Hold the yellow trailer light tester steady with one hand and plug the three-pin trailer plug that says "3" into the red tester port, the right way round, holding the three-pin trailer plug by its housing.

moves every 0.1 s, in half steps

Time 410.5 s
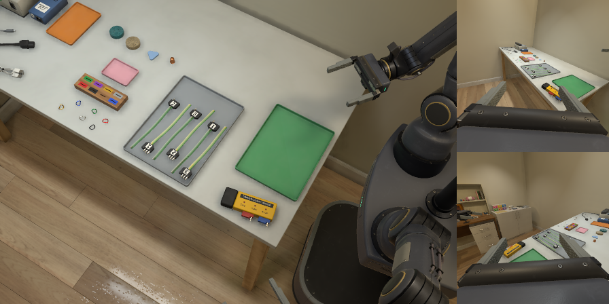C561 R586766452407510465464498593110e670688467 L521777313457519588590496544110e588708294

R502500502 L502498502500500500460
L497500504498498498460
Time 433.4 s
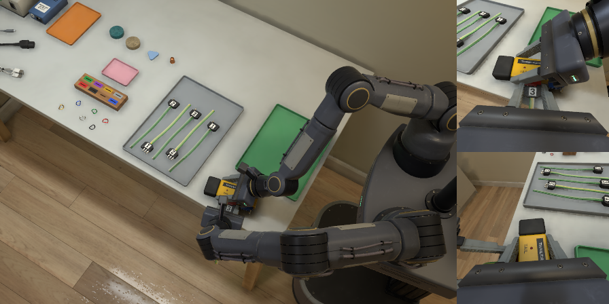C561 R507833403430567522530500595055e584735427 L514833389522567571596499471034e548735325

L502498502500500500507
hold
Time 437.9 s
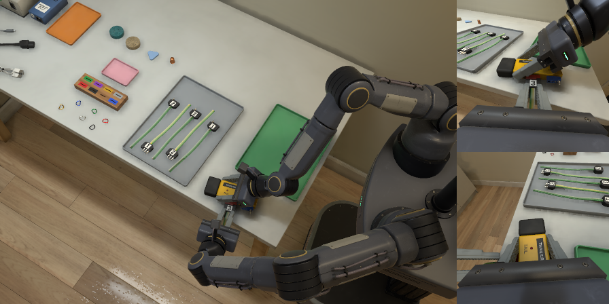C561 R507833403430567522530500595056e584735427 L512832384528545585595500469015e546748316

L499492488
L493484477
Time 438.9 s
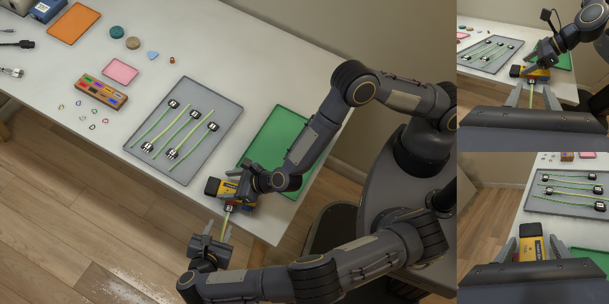C561 R508826404429567522530500595070e586730428 L507811366528545585595500469042e552737310

R520436532 L502494500
R521430540
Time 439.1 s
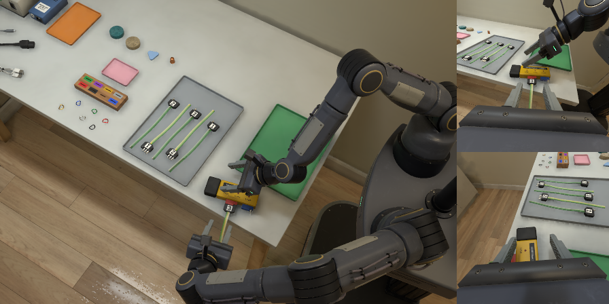C561 R511819408429567522530500595070e589724431 L506811366528545585595500469042e552737310

R519434542
R516450532
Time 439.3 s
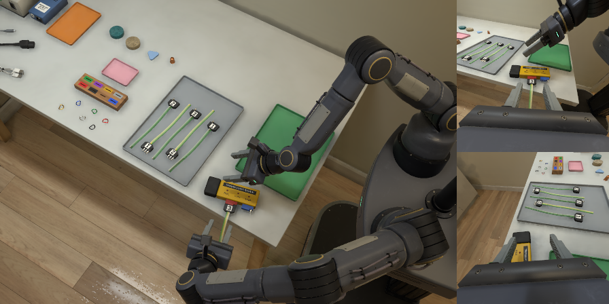C561 R512812412429567522530500595070e593717436 L507811366528545585595500469042e552737310

R510472519
R505486509
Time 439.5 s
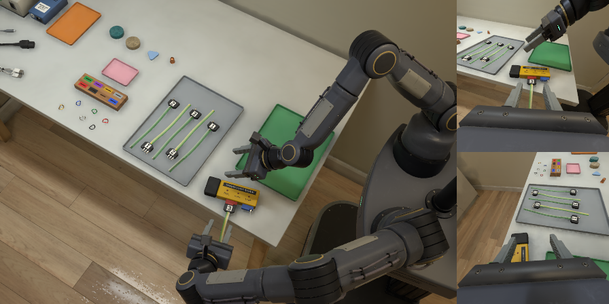C561 R513810414429567522530500595070e595715438 L507811366528545585595500469042e552737310

hold
hold
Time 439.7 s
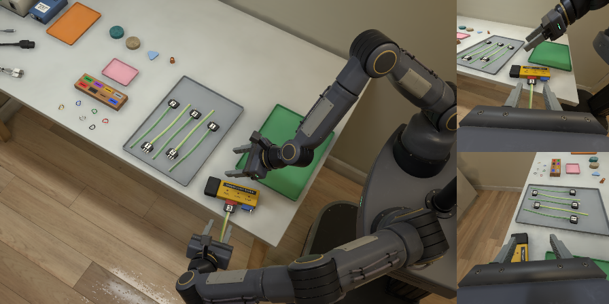C561 R513809414429567522530500595070e595714438 L507811366528545585595500469042e552737310

hold
hold
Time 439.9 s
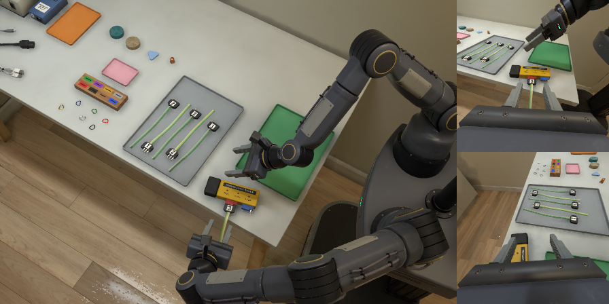C561 R513809414429567522530500595070e595714438 L507811366528545585595500469042e552737310

hold
hold
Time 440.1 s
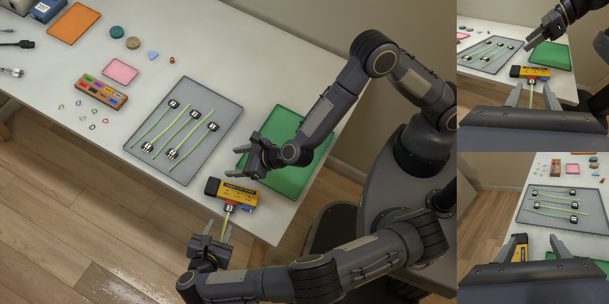C561 R513809414429567522530500595070e595714438 L507811366528545585595500469042e552737310

hold
hold
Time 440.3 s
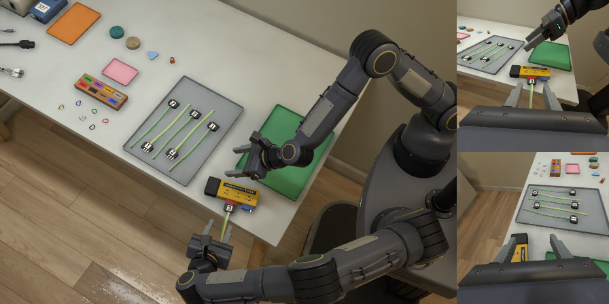C561 R513809414429567522530500595070e595714438 L507811366528545585595500469042e552737310

done
